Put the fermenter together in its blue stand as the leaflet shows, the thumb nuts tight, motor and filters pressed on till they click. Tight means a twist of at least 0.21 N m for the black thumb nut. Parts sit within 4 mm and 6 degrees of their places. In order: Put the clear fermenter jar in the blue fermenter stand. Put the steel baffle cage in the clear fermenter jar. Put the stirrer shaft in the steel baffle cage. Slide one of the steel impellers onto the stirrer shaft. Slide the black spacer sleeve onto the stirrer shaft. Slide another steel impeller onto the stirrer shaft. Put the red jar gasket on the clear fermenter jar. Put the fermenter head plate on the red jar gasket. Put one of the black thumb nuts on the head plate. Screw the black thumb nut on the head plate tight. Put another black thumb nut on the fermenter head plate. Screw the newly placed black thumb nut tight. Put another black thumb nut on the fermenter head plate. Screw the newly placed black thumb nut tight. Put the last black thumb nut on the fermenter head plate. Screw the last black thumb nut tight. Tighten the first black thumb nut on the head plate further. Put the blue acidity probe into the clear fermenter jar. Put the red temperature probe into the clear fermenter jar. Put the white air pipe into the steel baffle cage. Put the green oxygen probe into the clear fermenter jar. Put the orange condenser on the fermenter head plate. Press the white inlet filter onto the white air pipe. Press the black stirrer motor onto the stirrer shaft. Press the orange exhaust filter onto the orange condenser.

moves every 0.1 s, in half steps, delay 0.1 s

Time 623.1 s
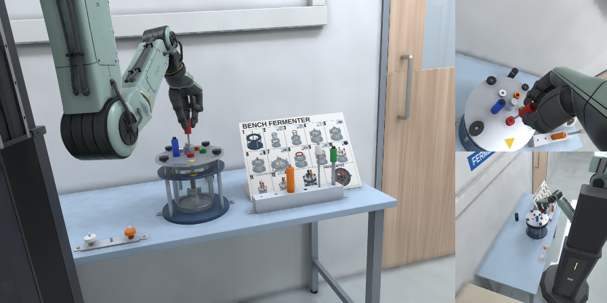C514 R467534481502600503532497595011t519541648i531573650m508570650r487552567e447517375

R501560498
R501550498
R500536500
R498522499
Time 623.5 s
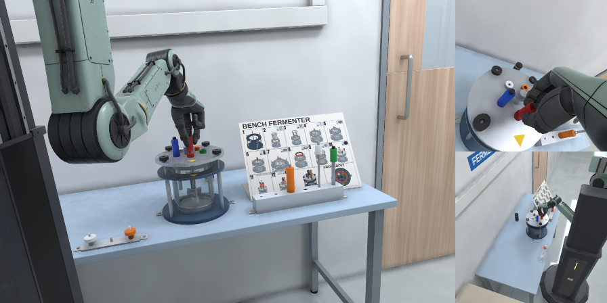C514 R467547480502600503532497595011t519541648i531573650m508570650r487552567e446517369

hold
R500502500
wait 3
Rt501511497i499494498m500495498
Rt500501500i500499500m500499500
Rt500499500i500501500m500501500
hold
Rt500500499i500501500m500501500
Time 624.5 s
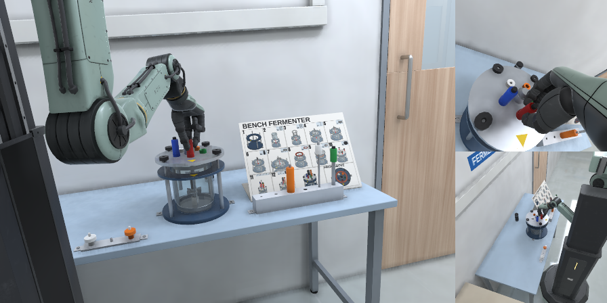C514 R467549480502600503532496595014t519539649i531574650m508571650r487552567e446517367

Rt500499500i500501500m500501500
Rt500496500i500505500m500505500
Rt500493500i499508500m500510500r500498505
Ri500506500r500497508
Rt500497500i500501500m500505500r500497508
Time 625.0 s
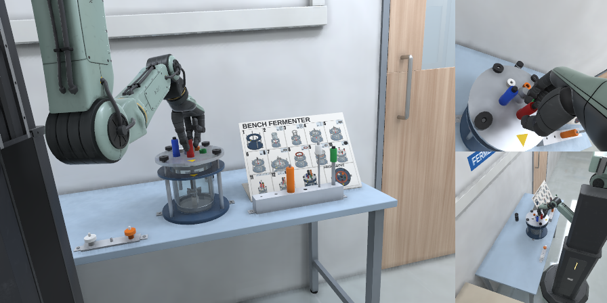C514 R467549480502600503532497595026t519534648i531581650m508578650r487550570e446517367

Rm501500500r500499507
Rr500500505
hold
hold
